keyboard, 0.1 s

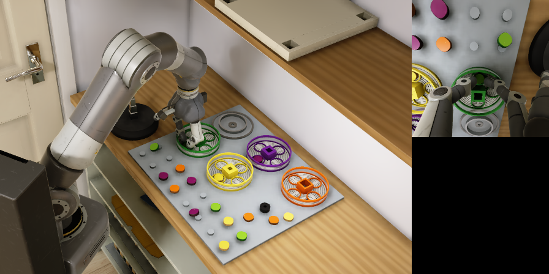R -11 1239 1371, 0 100 0, -57 0 82, 14, tips 0 -20 176, 30 124 158, 0 18 178, -30 124 157. Base. Camera 1283, 3 67 74, 100 -4 0

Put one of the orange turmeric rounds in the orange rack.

> a1 r4
